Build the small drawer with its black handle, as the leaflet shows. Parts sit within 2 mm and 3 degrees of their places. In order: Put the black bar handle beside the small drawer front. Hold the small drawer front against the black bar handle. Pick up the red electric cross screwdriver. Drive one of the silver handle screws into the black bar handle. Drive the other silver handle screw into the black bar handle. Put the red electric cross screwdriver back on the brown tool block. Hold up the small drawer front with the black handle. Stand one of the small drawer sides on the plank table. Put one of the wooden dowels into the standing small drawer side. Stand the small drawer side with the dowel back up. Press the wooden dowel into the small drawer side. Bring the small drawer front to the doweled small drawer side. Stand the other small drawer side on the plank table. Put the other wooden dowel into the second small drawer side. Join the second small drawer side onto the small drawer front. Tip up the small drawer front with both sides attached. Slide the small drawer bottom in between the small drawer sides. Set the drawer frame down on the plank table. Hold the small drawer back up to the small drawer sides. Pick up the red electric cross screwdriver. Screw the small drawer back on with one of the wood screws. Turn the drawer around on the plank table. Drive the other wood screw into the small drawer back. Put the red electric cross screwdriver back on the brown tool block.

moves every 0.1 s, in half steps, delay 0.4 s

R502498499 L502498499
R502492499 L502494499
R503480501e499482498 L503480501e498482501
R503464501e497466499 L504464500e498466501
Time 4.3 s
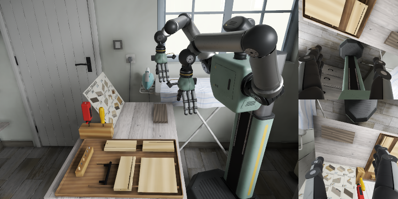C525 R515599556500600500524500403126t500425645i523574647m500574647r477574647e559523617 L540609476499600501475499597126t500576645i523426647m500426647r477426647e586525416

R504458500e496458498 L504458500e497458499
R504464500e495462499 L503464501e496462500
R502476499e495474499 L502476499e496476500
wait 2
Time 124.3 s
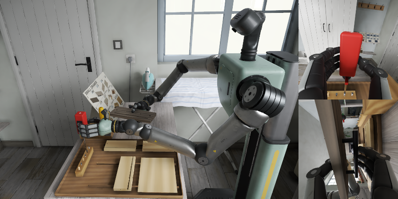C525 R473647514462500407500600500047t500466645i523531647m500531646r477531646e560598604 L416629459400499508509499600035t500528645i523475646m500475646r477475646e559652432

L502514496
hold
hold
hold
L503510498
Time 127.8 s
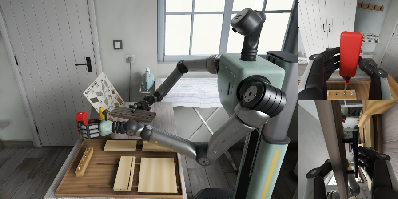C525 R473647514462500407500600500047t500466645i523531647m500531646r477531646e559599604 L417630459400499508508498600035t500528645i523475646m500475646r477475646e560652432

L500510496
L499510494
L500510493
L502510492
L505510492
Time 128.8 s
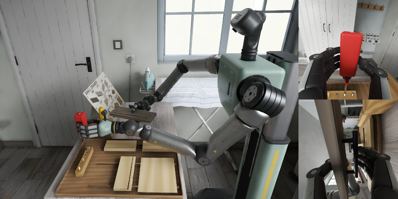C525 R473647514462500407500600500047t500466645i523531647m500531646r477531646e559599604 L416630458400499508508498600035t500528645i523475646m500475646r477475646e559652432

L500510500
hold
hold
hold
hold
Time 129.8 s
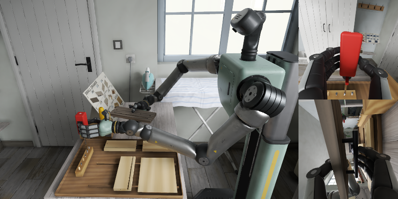C525 R473647513462500407500600500047t500466645i523531647m500531646r477531646e559599604 L417630459400499508508498600035t500528645i523475646m500475646r477475646e560652432

hold
hold
hold
hold
hold
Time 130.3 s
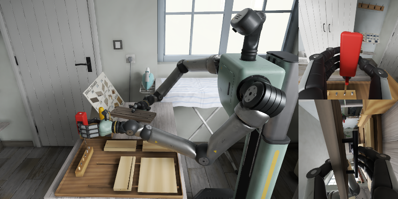C525 R473647513462500407500600500047t500466645i523531647m500531646r477531646e559599604 L417630459400499508508498600035t500528645i523476646m500475646r477475646e560652432

hold
hold
hold
hold
hold
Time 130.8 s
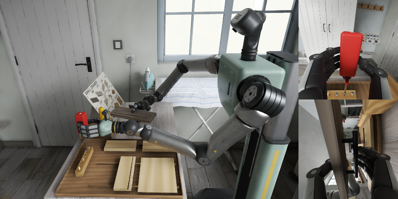C525 R473647513462500407500600500047t500466645i523531647m500531646r477531646e559599604 L417630459400499508508499600035t500528645i523475646m500475646r477475646e560652432

hold
hold
hold
hold
hold
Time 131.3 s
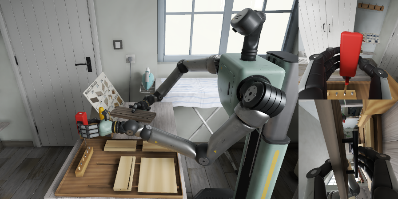C525 R473647513462500407500600500047t500466645i523531647m500531646r477531646e559599604 L417630459400499508508498600035t500528645i523476646m500475646r477475646e560652432

hold
hold
hold
hold
hold
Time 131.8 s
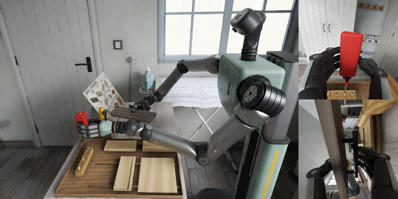C525 R473647513462500407500600500047t500466645i523531647m500531646r477531646e559599604 L417630459400499508508499600035t500528645i523476646m500475646r477475646e560652432

hold
hold
hold
hold
hold
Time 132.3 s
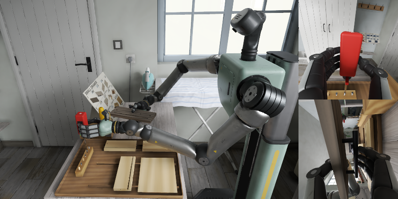C525 R473647514462500407500600500047t500466645i523531647m500531646r477531646e559599604 L417630459400499508508498600035t500528645i523475646m500475646r477475646e560652432

hold
hold
L502506496
L502500496
L501490497
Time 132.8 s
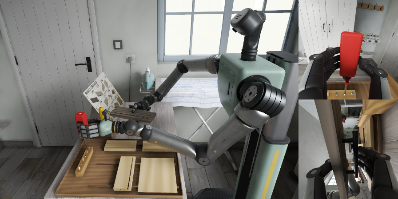C525 R473647514462500407500600500047t500466645i523531647m500531646r477531646e559599604 L417630459400499508508498600035t500528645i523475646m500475646r477475646e560652432

L501478497
L503462498
L506454499
L507450500
L508444502e484488500
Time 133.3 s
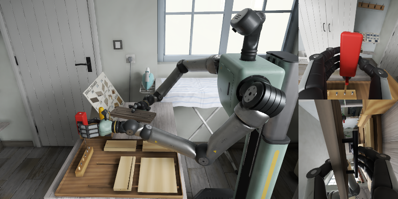C525 R473647513462500407500600500047t500466645i523531647m500531646r477531646e560599604 L416629459400500508508499600035t500528645i523476646m500475646r477475646e559652432

L515432505
L520418509
L527408514
L531402516
L535400519e465476500
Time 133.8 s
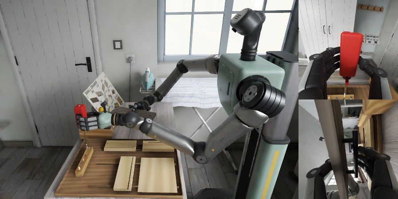C525 R473647514462500407500600500047t500466645i523531647m500531646r477531646e560598604 L417616459400500508508499600035t500528645i523476646m500475646r477475646e556650433

L538410521500502500500e460476484
L548428525500504500500e477484497
L560448534500508500500e498496513
L577470547501510502500e516508516
L585490552501512502500e531518512
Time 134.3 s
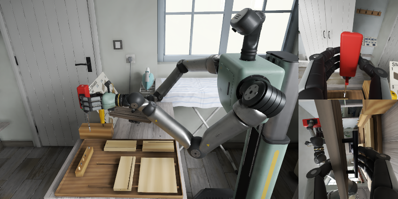C525 R473647514462500407500600500047t500466645i523531647m500531646r477531646e560598604 L425591465400500509509499600035t500528645i523476646m500475646r477475646e549645435

L588498552502514499500e533520513
L588498552502514499500e520516495
L589498554500514500500e509510483
Rm500479494 L589498554500514500500e514510496
L589498554500514500500e519508512
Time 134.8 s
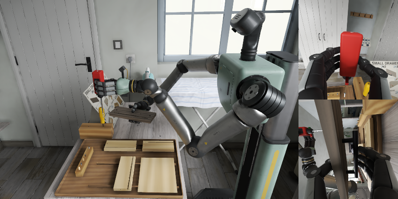C525 R473647514462500407500600500047t500466645i523531647m500531646r477531646e560598604 L444582477402500518518499598035t500528645i523476646m500475646r477475646e554647438

L590498556500514500500e504502502
L589498554500514500500e495498503
L584500550500512500500e489494504
L569506540500510500500e498498504
L550516528500508500500e512508500
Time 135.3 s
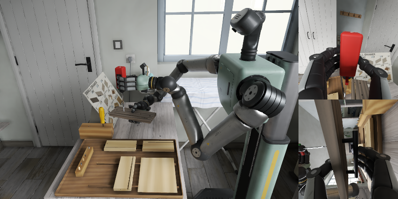C525 R473647513462500407500600500047t500466645i523531647m500531646r477531646e559598604 L468582493405500531531498595035t500528645i523476646m500475646r477475646e558650437

L527528514e517516482
L509536504e515518467
L501532497e517516471
L502522496e521514485
L503508498
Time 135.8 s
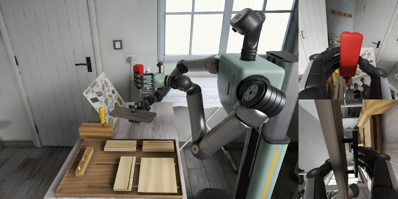C525 R473647514462500407500600500047t500466645i523531647m500531646r477531646e559599604 L486586505408500540540498592035t500528645i523476646m500475646r477475646e559651437

L504500500
hold
hold
hold
hold
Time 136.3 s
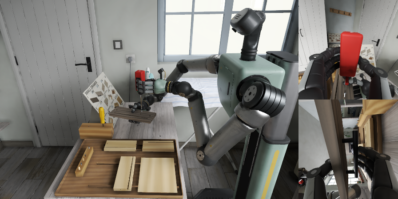C525 R473647513462500407500600500047t500466645i523531647m500531646r477531646e559598604 L486592505408500540540498592035t500528645i523476646m500475646r477475646e563654433

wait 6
Ri500479493
hold
hold
Ri500479494
hold
hold
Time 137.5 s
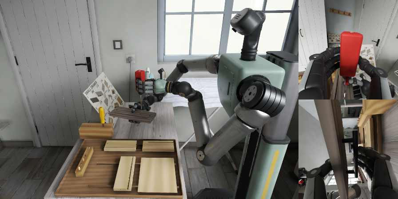C525 R473647513462500407500600500047t500466645i523531646m500531646r477531646e559598604 L486592505408500540540498592035t500528645i523476646m500475646r477475646e563654433

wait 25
L497498495
L490502495
hold
hold
hold
hold
hold
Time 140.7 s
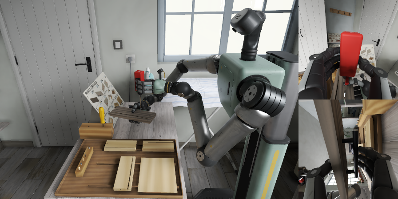C525 R473647514462500407500600500047t500466645i523531646m500531646r477531646e559598604 L484593505408500540540498592035t500528645i523476646m500475646r477475646e563654431

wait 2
L503500498
L502506499
L502506499
L503504498
L503504498
L503504498
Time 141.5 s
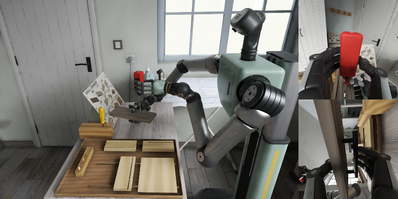C525 R473647514462500407500600500047t500466645i523531646m500531646r477531646e559598604 L484594505408500540540498592035t500528645i523476646m500475646r477475646e563654431

L503504498
L503504498
L502502496
hold
hold
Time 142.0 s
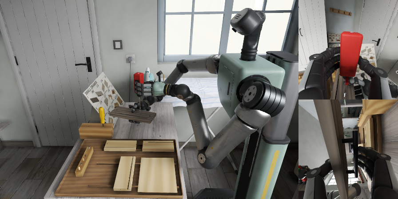C525 R473647513462500407500600500047t500466645i523531646m500531646r477531646e559598604 L484596505408500540540498592035t500528645i523476646m500475646r477475646e564655429

hold
hold
hold
hold
hold
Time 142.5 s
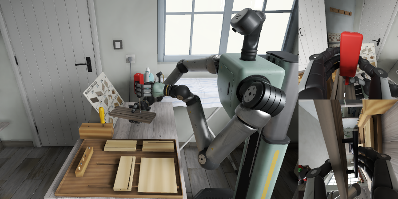C525 R473647513462500407500600500047t500466645i523531646m500531646r477531646e559598604 L484597505408500540540498592035t500528645i523476646m500475646r477475646e564655428

hold
hold
hold
Lt500465484r500519494
hold
hold
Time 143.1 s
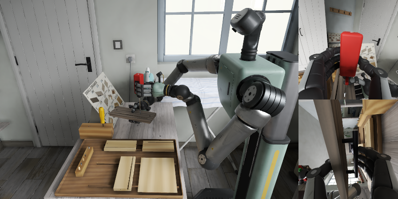C525 R473647513462500407500600500047t500466645i523531646m500531646r477531646e559598604 L484597505408500540540498592035t500528645i523476646m500475646r477475646e564655428

hold
hold
hold
hold
hold
hold
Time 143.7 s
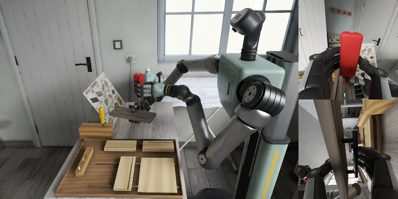C525 R473647513462500407500600500047t500466645i523531646m500531646r477531646e559598604 L484597505408500540540498592035t500528645i523476646m500475646r477475646e564655429

hold
hold
hold
hold
hold
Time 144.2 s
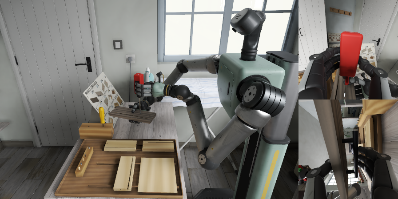C525 R473647513462500407500600500047t500466645i523531646m500531646r477531646e559598604 L484597505408500540540498592035t500528645i523476646m500475646r477475646e564655428

hold
hold
hold
hold
hold
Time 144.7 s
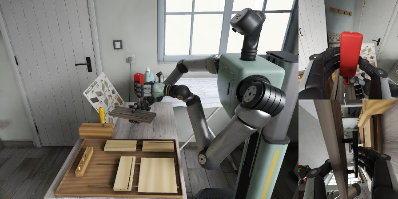C525 R473647513462500407500600500047t500466645i523531646m500531646r477531646e559598604 L484597505408500540540498592035t500528645i523476646m500475646r477475646e564655428

hold
hold
hold
hold
hold
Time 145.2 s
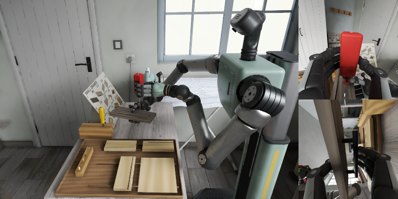C525 R473647513462500407500600500047t500466645i523531646m500531646r477531646e559598604 L484597505408500540540498592035t500528645i523476646m500475646r477475646e564655428

hold
hold
hold
L503502498
L503508498
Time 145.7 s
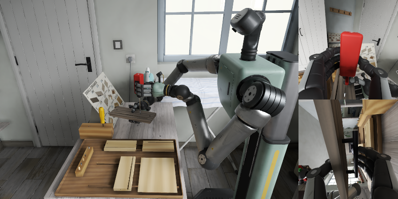C525 R473647513462500407500600500047t500466645i523531646m500531646r477531646e559598604 L484597505408500540540498592035t500528645i523476646m500475646r477475646e564655428

L503512498
L505512497
Rt500536486 L505510497
L503506498
L502508499
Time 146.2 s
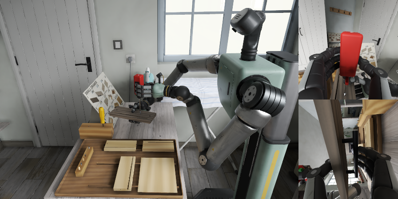C525 R473647514462500407500600500047t500466645i523531646m500531646r477531646e559598604 L484599505408500540540498592035t500528645i523476646m500475646r477475646e565656427

L503510498
Rt500535487m500478494
Rm500477494r500477494 L503504498
hold
hold
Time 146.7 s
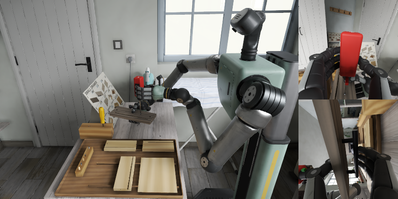C525 R473647514462500407500600500047t500467644i523531646m500532646r477532646e559599604 L484601505408499540540498592035t500528645i523475646m500475646r477475646e566657425

Rr500476494
hold
hold
hold
L503504498
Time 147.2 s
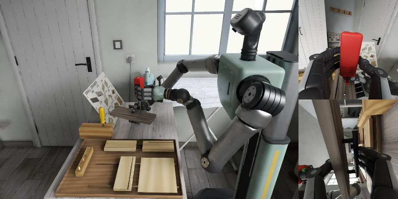C525 R473647514462500407499600501047t500467644i523532646m500532646r477533646e559599604 L484601505408499540540498592035t500528645i523475646m500475646r477475646e566657425

hold
hold
hold
hold
hold
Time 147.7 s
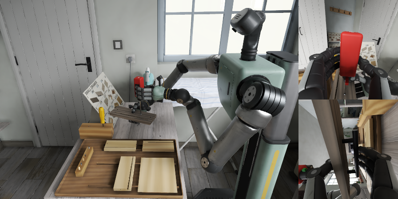C525 R473647514462500407499600501047t500467644i523532646m500532646r477533647e559599604 L484601505408499540540498592035t500528645i523475646m500475646r477475646e567657425

hold
hold
hold
L502506499
hold
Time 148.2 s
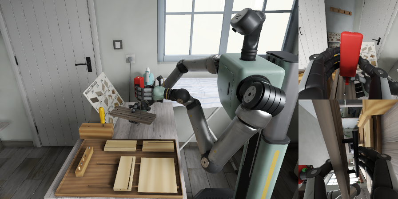C525 R473647514462500407499600501047t500467644i523532646m500532646r477533647e559599604 L484601505408499540540498592035t500528645i523475646m500475646r477475646e567657425

Rr500475493
Rt500534488
hold
hold
hold
